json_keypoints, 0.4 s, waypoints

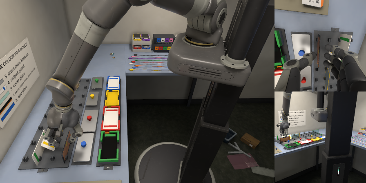R 509 406 89, 16 6 -98, 91 38 17, 25, tips 0 -25 176, 30 23 178, 0 23 178, -30 23 178. Base. Camera 82 784 712, 24 -77 -59, -95 -32 4
{"arm": {"points": [489.7, 398.6, 206.8, 488.6, 397.8, 84.7, 529.5, 414.9, 92.5], "thumb": [0.0, -24.9, 175.9], "index": [30.3, 22.9, 177.9], "middle": [0.0, 23.4, 178.5], "ring": [-30.3, 22.9, 178.3]}, "base": [0.0, 0.0, 0.000]}

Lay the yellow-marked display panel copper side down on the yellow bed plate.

{"arm": {"points": [489.5, 397.8, 205.5, 489.4, 397.5, 83.5, 528.7, 414.0, 91.2], "thumb": [0.0, -22.9, 176.0], "index": [30.3, 21.0, 177.9], "middle": [0.0, 20.9, 178.5], "ring": [-30.3, 20.4, 178.2]}, "base": [0.5, 0.0, 0.000]}
